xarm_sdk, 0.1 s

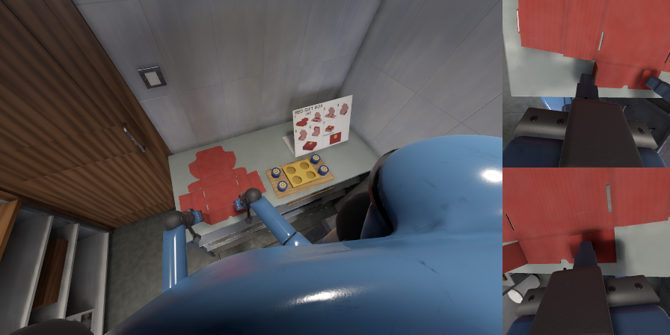R 404 -75 24, 23 25 -94, 1 -97 -26, 0. L 400 126 63, 23 -24 -94, 1 -97 25, 0. Base. Camera 92 -25 897, 51 -19 -84, -35 -94 0
right.set_servo_cartesian([403.7, -74.8, 23.6, -164.7, -13.0, -3.0])
right.set_gripper_position(0)
left.set_servo_cartesian([400.5, 125.8, 63.1, 165.2, -12.7, 3.9])
left.set_gripper_position(0)
base.move(0.0, 0.0, 0.0)

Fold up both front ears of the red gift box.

right.set_servo_cartesian([402.1, -73.3, 13.2, -164.6, -12.6, -3.1])
left.set_servo_cartesian([401.8, 86.8, 61.9, 165.0, -12.7, 3.9])
left.set_gripper_position(3)
